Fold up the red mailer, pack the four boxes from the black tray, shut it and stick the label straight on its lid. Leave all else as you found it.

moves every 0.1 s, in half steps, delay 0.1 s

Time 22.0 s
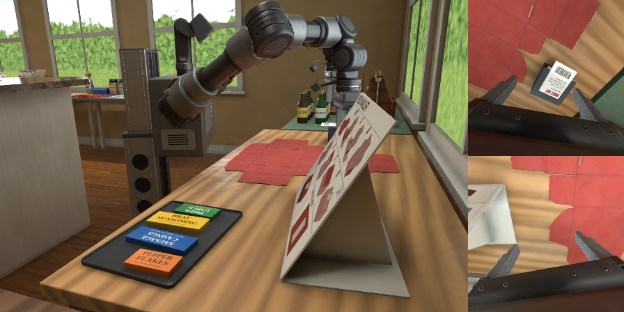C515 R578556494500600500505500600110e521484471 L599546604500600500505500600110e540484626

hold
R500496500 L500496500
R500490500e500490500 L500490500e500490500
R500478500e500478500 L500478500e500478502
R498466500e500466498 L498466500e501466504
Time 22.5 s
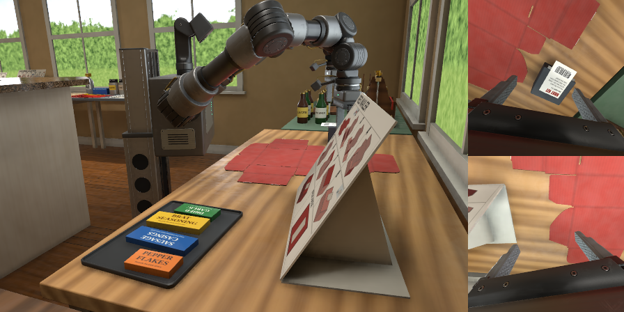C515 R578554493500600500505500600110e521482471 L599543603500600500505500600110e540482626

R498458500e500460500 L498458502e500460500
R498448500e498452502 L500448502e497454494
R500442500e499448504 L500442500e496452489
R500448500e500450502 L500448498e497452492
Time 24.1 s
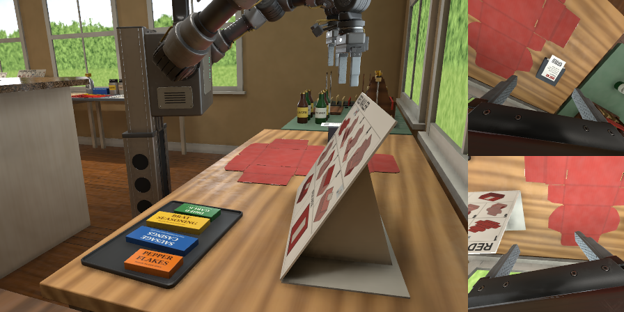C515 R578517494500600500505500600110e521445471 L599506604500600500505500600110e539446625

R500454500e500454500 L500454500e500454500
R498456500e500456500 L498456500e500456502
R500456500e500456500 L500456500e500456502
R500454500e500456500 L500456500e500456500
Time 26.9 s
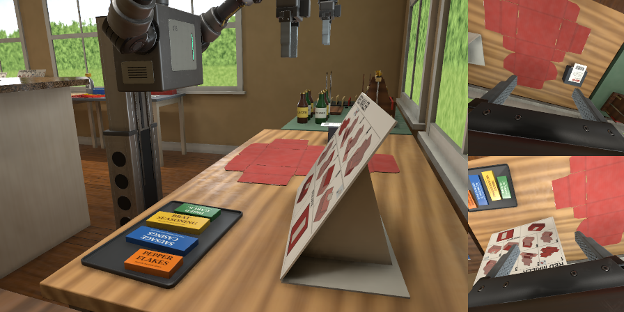C515 R533500466500600500530500595110e472428458 L580489567500600500529500596110e529428604

hold
hold
hold
hold
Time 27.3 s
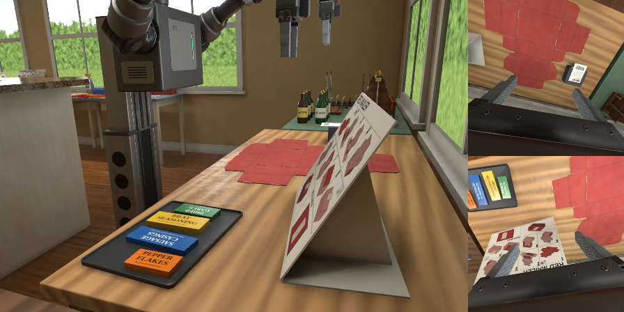C515 R533500466500600500530500595110e472428458 L581489567500600500529500596110e529428604

R507518515500486500500e506496509 L497522509500516500500e514494532
R516538532500468500490e513492518 L499548516500534500490e524490559
R522558543500442500500e522502519 L501570520500558500500e530496568
R522564547500424500478e527514514 L504578522498578500479e528506556
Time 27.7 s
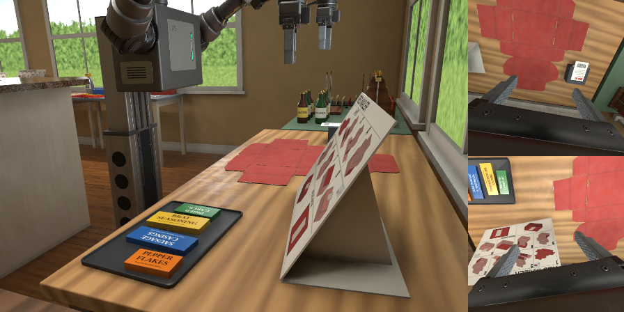C515 R535506471500600500510500600100e475427460 L581497569500600501548499587100e533427612

R520572543500412500500e532524511 L501582518498588500500
R519572539500410500489 L499580516500590500489
R519574537500410498500e538540506 L497582517500590500500e534536535
R521574539502410498488e538546506 L497582519500590500488e536544532
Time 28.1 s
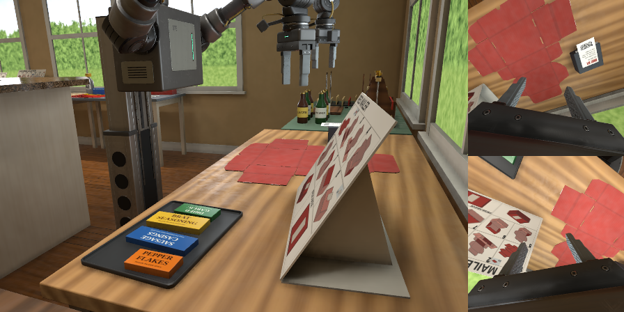C515 R539521479500600500451500587077e482433463 L580514573500600501590500543077e538431620

R522574543502410500500e540552505 L501582520498590500500e536550530
R522574543500410500488e541550513 L501582520500592500488e529546525
R519572541500410500500e541556513 L499582518500590500500e528550521
R519572541500410498487 L499582518500590500487e525550518
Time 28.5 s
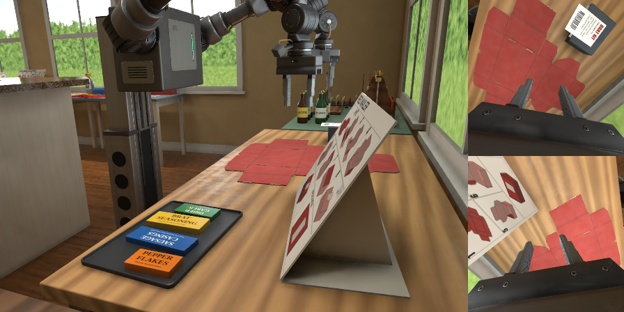C515 R543536487499600500409499542053e490443465 L581530577500600500598500482053e545441625

R519572541500410498500 L499582516500590500500e525556518
R521574541500408498500e539548528 L499582518500592500500e521552517
R521574541500410500500e537552528 L500582520500592500500e521556517
R521572541500410500500e535556528 L501582520500590500500e520560519
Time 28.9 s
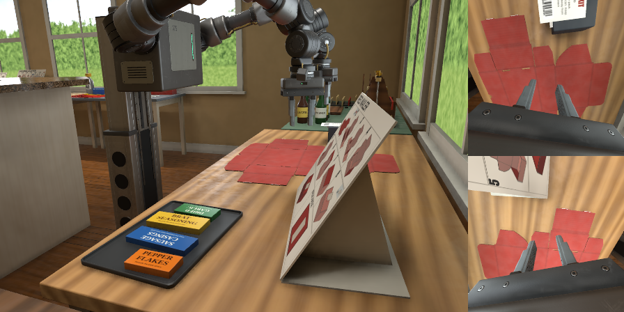C515 R548551495500600500402500481039e498453470 L580547580500600500569500428040e549451628

R519572541500410500500e534554533 L499584518498590500500e519564515
R519572541500410500500e532558533 L499582516498590498500e515558514
R519572541500410498500e531556537 L499582518500592498500e512558512
R519574541500412498500e529558538 L499582518500590498500e510564510
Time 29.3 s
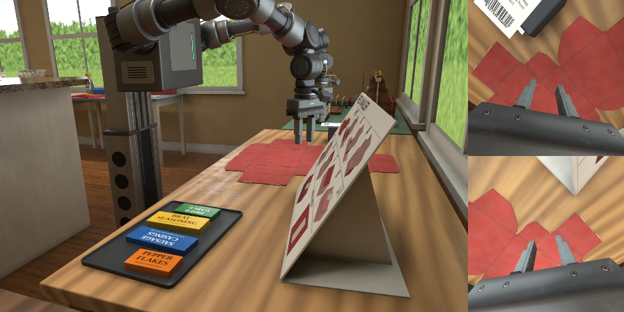C515 R552565503500600500431500428039e505464478 L580563584500600500514500401040e552463631

R519574541500422498500e525562540 L499584518500578500500e510566510
R519576539500438500500e523568541 L501584518500564500500e507568507
R515572530500464500500e516570534 L500578514500538500500e505566503
R509566519500484500500 L499568508e498558502
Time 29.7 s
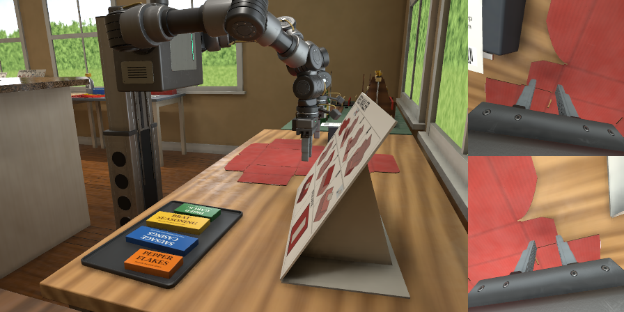C515 R555580511499600500468500405039e510477486 L580580587500600500470500405040e553477632

R503540508 L498542502
L498516500500500498500
hold
hold
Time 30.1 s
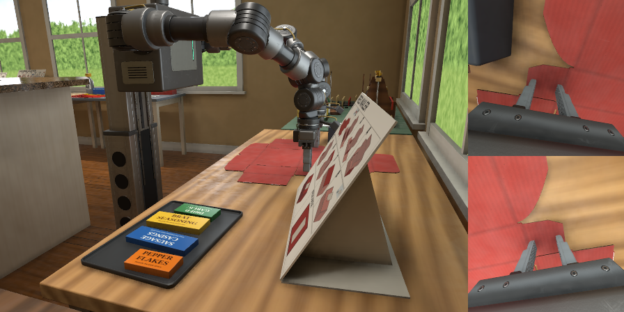C515 R556585512500600500469500405039e510481487 L580585588500600500469500405040e553481632

hold
R502510500 L500510500
R500520500 L500518502
L498516502
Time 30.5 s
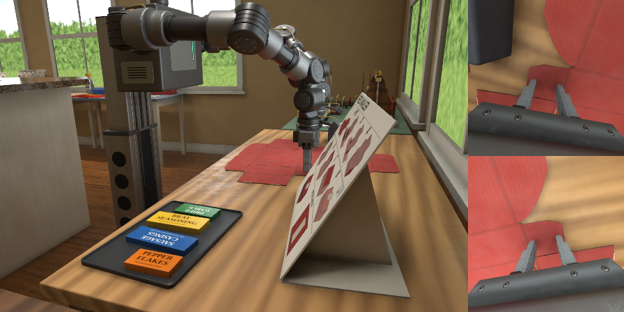C515 R556587512500600500469500405039e510483488 L580587588500600500469500405040e553483632

R500506498 L500506498
R496502489 L496504489
R494502477 L492504477
R491502469 L488504468
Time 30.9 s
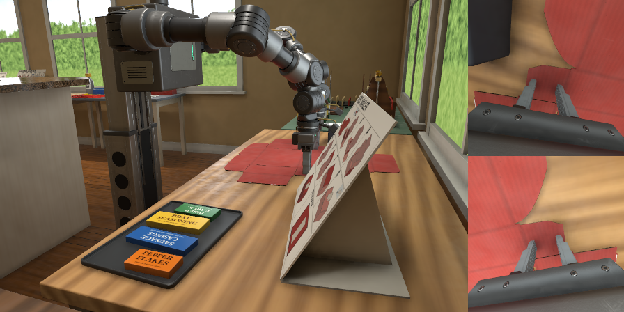C515 R555587510500600500469500405040e510483486 L580587587500600500469500405040e553483630

R491502469 L490504465
R494502479 L492504479
R498500490 L496500490
R500482498500500500500 L500482500
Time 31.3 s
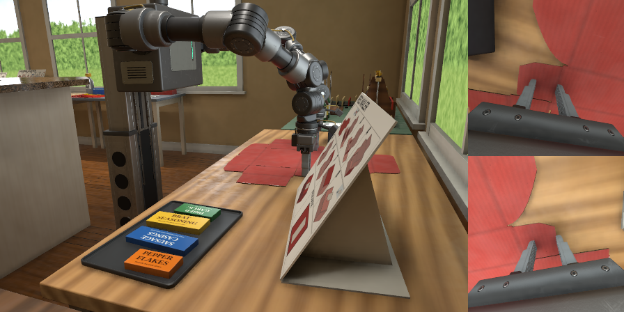C515 R554587506500600500469500405040e508483483 L578587582500600500469500405040e553484627

R500462500500500500530 L502462502498500500530
R499452496504500497500 L503454504496500501500
R494460491508500497500 L499462508492500503500
R494488489510500498500 L502486512492500503500
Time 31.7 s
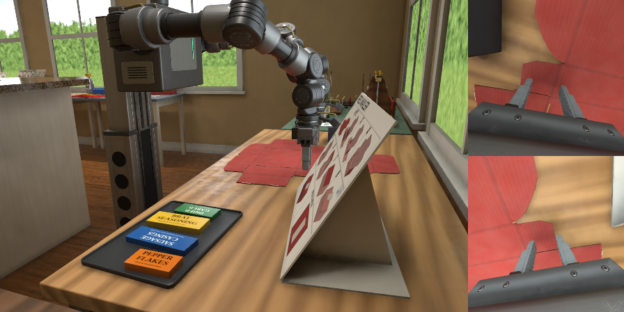C515 R553580505501600502469502405055e507477479 L579580583500600497469497405068e553479631

R498508490508500499500 L506508511492500503500
R501514496
R502506498
hold
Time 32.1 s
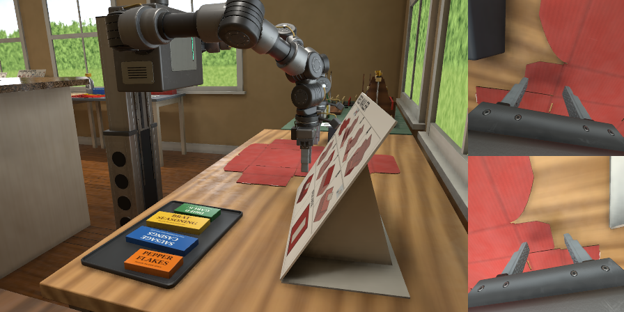C515 R553581504502600506469506405070e505478476 L579581584498600494469494405070e554480634

L498498500
hold
R501504508 L503504508
R506508523 L508510523
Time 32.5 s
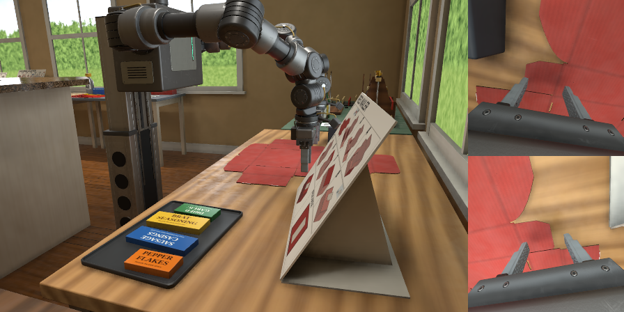C515 R553581504502600506469506405070e505479476 L579581584498600494469494405070e554480634

R507516529 L509518527
R505522519 L505524519
R501526506 L501526506
R500524498 L498524498
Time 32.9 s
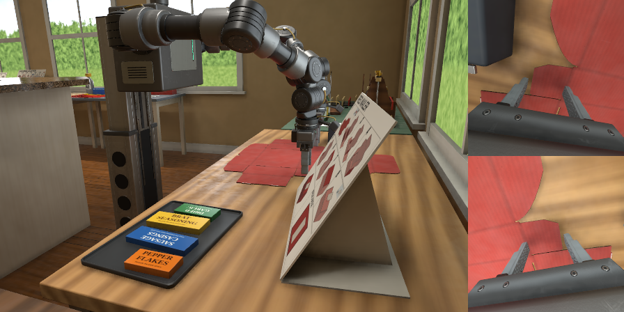C515 R554585508502600505469506405070e507482480 L581585589498600494469494405070e554482636

R500518498 L497516494
R501508506 L497508494
R504500511 L496502490
R504502513 L496502489
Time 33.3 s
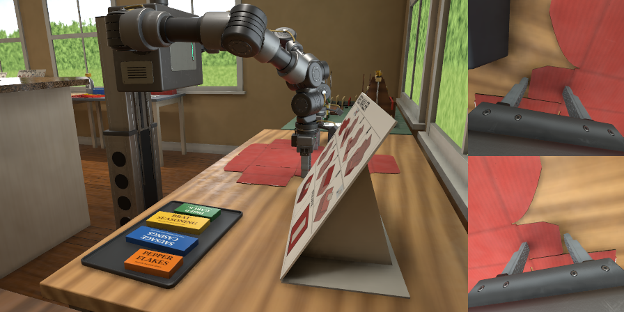C515 R554587508502600505469506405070e507484480 L580587588498600495469494405070e554484635

R504502510 L496502489
hold
R503498504 L497500494
R503494504 L497496494
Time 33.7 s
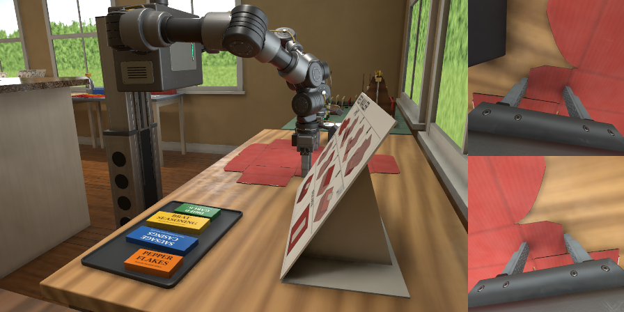C515 R555588509502600505469505405070e508484482 L580587587499600495469495405070e554484634

R503484506 L497486492
R501472508 L496472490
R502462512 L496462489
R503458518 L495458483498502500500
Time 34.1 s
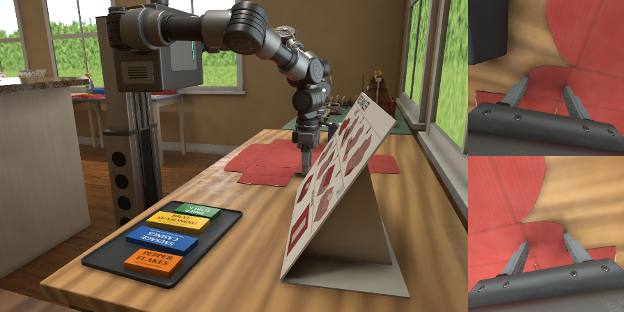C515 R555583510502600505469505405070e508481481 L580583586499600495469495405070e554481635

R502466512506500499500 L496466490494502501500
R499478494511500496500e486482466 L503478506489502504500
R495500481517500495500 L505498517483500505500
R494520479519500493500 L505520519481500507500
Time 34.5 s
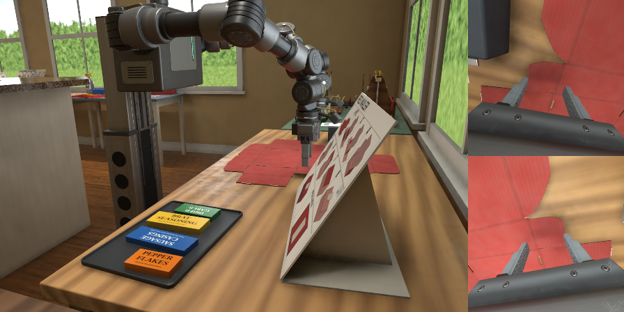C515 R555579509504599511469511406070e505477476 L580579587497599489469489406070e554479640

R494534489519500495500 L502534512481500507500
R497534496515500495500 L503534504485500505500
R503524506510500496500 L499524494490500502500
R504512513 L496512487
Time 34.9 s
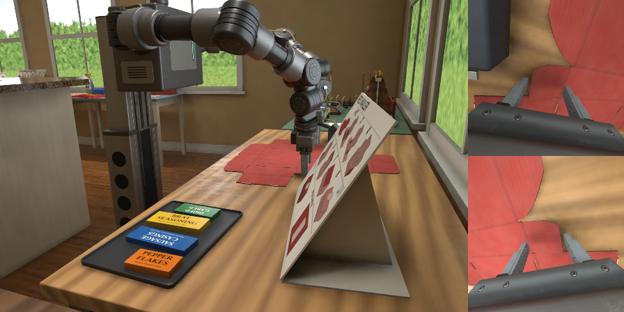C515 R554585508507598521470522407070e502483470 L580585588493598479469478407070e554484646

R505494517502500500500 L493494483498500500500
R504476513504500499500 L496476487496500501500
R505464515506500497500 L495464483494500503500e499474504
R506460521510500496500 L492460479490500504500
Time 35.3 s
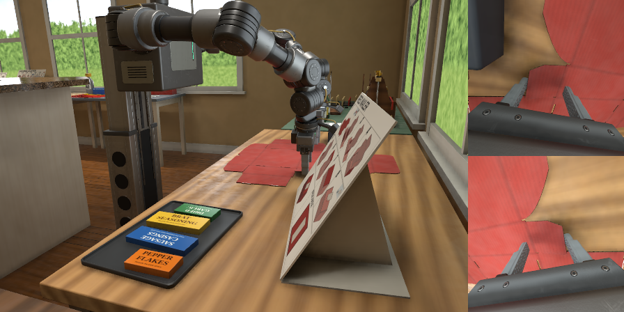C515 R555582510507597522470523408071e502482470 L580582586493597478470476408071e554483646

R509458529511500496500 L489458471489500504500
R511458539513500496500 L485458462487500504500
R516460546515500495495 L486460454485500505495
R518464554521500494500 L482464446479502508500
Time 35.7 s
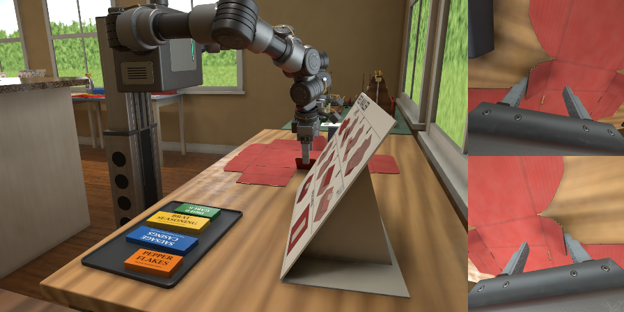C515 R557574516510595529470531410070e501479469 L578574580491595470471469410070e554479647

R518476558525500492482e497506494 L480476443477500508482
R519492560525500492500e500522498 L479492439475500508500
R520510557521500492490e503532508 L480510443479500508490
R517530550515500495500 L483530450483500505500
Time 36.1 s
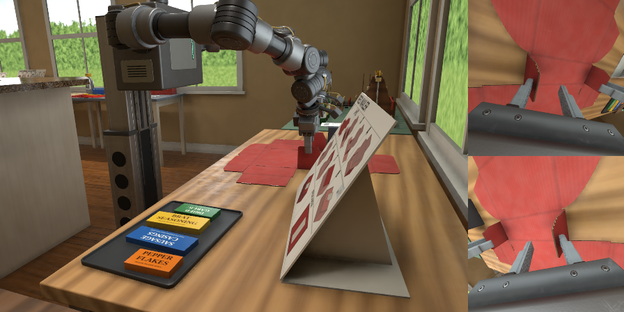C515 R560572528514589544472546416042e501483469 L574572568486589457472454415042e554483647

R515538542510500496500 L489538459
R510550533 L490550467494500501500
R506546523 L492548477
R504538513 L493540485
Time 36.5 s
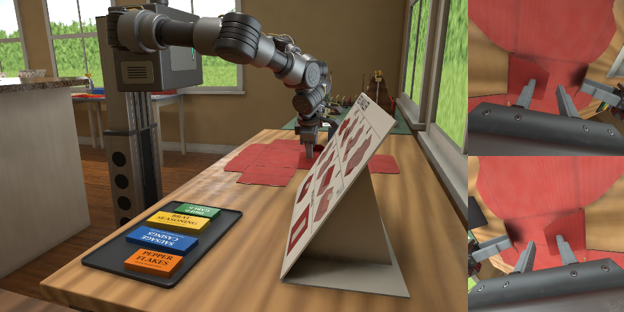C515 R563580535515587547473550418042e503490474 L572580561484586452473450418042e553491643

R503524506 L497524494
R501512504
R497494496 L501494504
R496468487 L504470513
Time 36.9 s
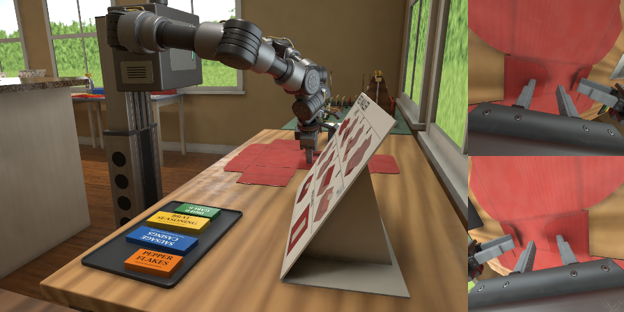C515 R563582535516587547473550417042e504492475 L571582561485587452473450418042e553492642

R493448471 L509448529
R487440460 L512440543
R479450449 L513448552
R479460441 L520460557
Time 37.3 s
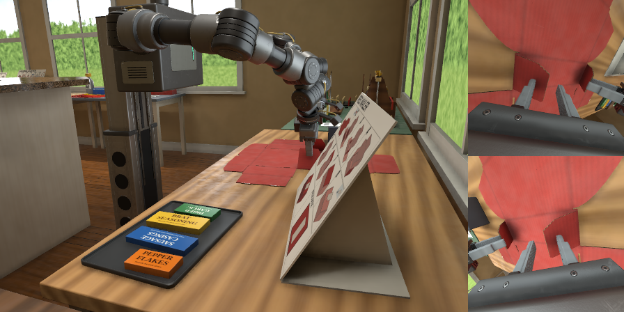C515 R561572528516587547473550418042e500485467 L574572568485586452473450418042e554485650

R473466438496500503500 L515468564506500499500
R461464438489500506500 L503464573514500498500
R435470444479498508520e474442468 L476470581523500494520e496444545
R407490453469498509500 L448490588531500491500e492450538
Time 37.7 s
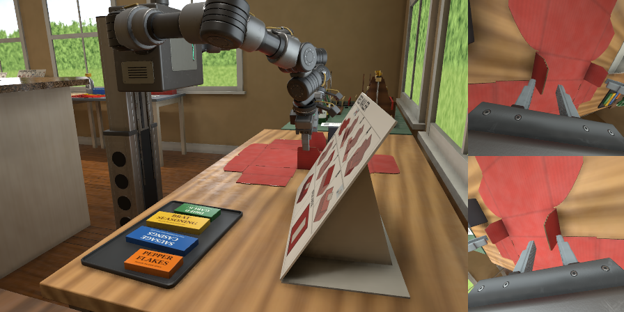C515 R553565516514590541472543414042e494476459 L574565582487590459472457414042e553477660

R391514456464500512540 L436516597534500488540
R390532452464500512540 L443534603536500488540
R399546447464500512540 L456546605537500489540
R411554443466500512538 L467554601535500490540
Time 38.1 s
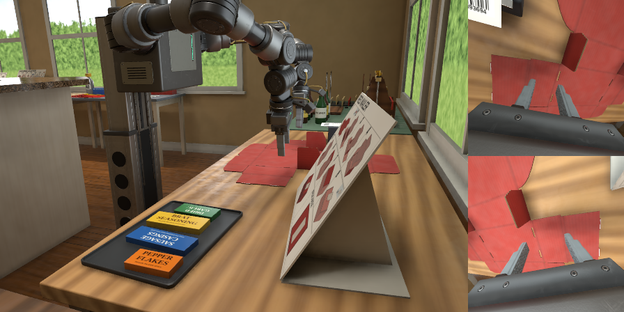C515 R532570507507598518469519407086e490472455 L563570602495598482470481407046e551473666

R428556450471500511500 L474556586529502491540
R446556461481500507500 L481554566519500495540
R468542477 L489540541510500498535
R484524489 L495522519
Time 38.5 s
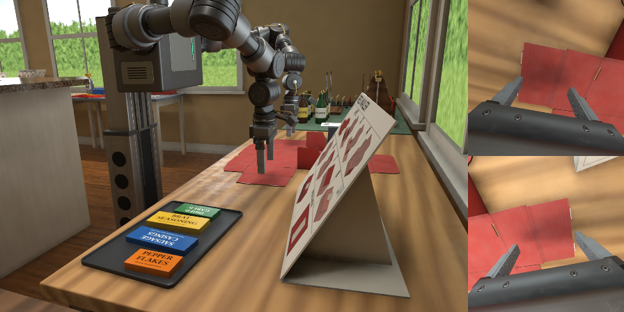C515 R521580499502600504469505405110e490476455 L559581616499600496469496405104e551477668

hold
hold
hold
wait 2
R500518500 L500516498e503506491
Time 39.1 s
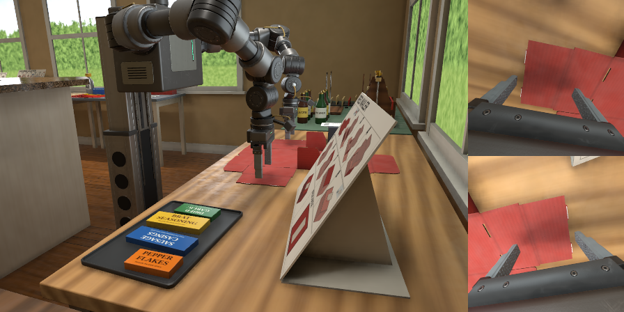C515 R520581498502600504469505405110e490477454 L559581616499600496469496405110e551477668

R500534500 L500532498e504518487
R498536500 L500536498
R500524502 L500524500
R503512506 L499510496
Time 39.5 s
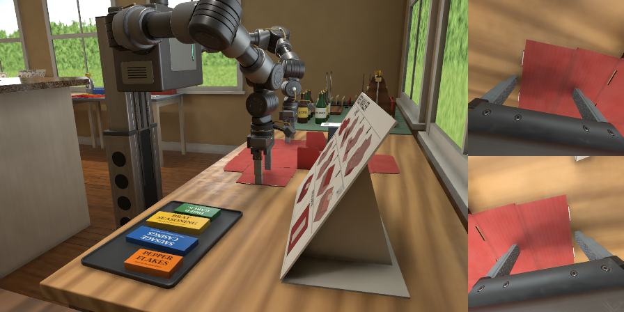C515 R520587498501600504469505405110e491481455 L559587616499600496469496405110e552481667

R503504508 L497504494
R504502511500500500500 L496502489
R504502513 L496502489
L496502489
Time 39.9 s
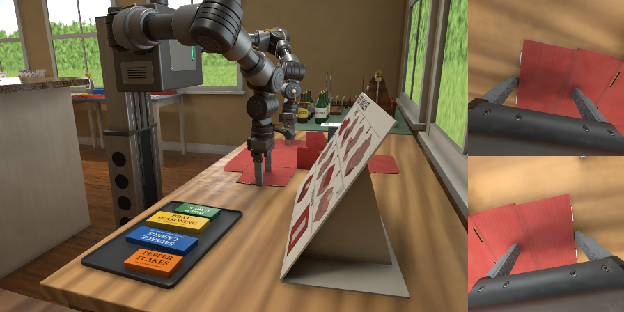C515 R520588499501600503469503405110e492481457 L558587615499600497469497405110e552481665

L497500494
R501496508500500500500e505492505 L497496494500500500500
R503492508496500501500e513486514 L497492494504500499500
R504482510490500502500 L498482490510500496500
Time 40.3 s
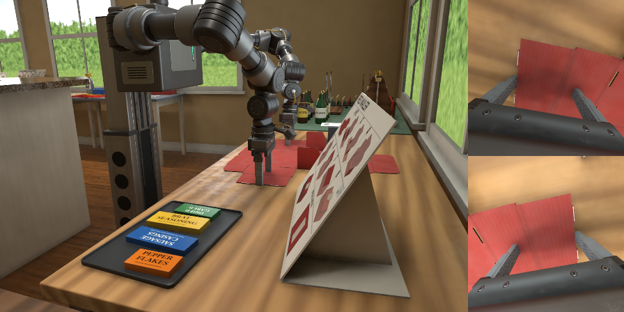C515 R520587500500600501469501405110e494480459 L558587615500600499469499405110e552481663

R504474511485500505500 L498476488515500493500
R505470515481500505500 L495470485519500493500
R507470515483500505500 L495470483517502495500
R500476502498500500500 L500476498502502500500
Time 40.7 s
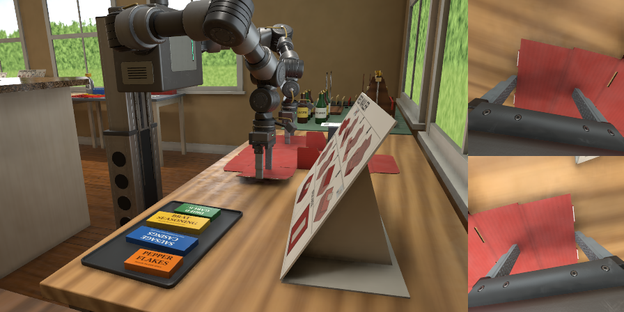C515 R521583501497599489469488406110e500476468 L558583614504599511470512405110e554476653

R496486487517498495500 L504488513483500505500
R493510483533498490500 L505510519467500510500
R496528489536500488500 L502528512464500512500
R499534496527500491500 L500532502473500509500
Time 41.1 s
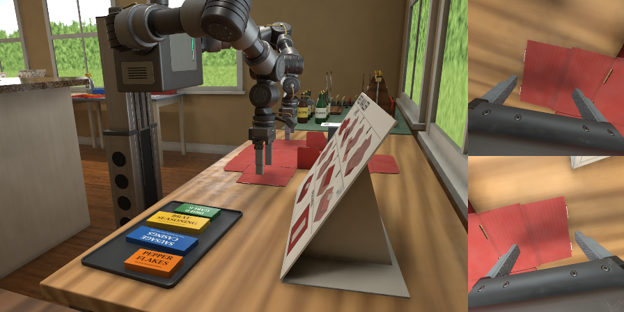C515 R520581499499600497469497405110e494476460 L558581615501600503469503405110e552476663

R502526502513500496500 L501526496487500504500
R504514510 L498514490494500501500
R502506512 L496506489e503502491
R502500510 Le503494491
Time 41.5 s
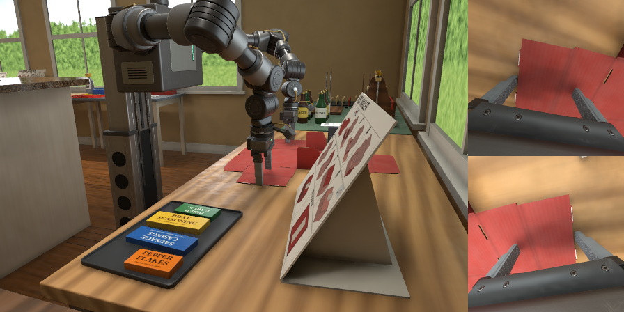C515 R521586499503600509469510405110e489481453 L558586615497599490469490405110e551481670

R501496508502500498500 L497496492
R504482510506500497500 L496482490496500501500
R504464511 L496466487494500503500
R507450519508500499500 L494450479492500503500
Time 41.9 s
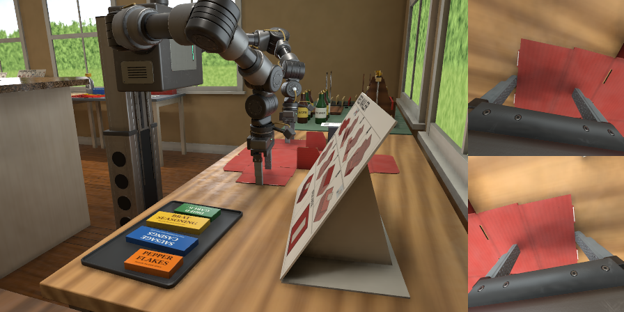C515 R520585500503599510469510405110e488479453 L558585615497600491469490405110e551479671

R509444529508500497500 L489444471492500503500
R514442542511500496500e500460500 L487440460490502502500
R518444554513498496500e505466507 L483444448487502504500
R520456557512500498500e513478514 L482456442487500504500
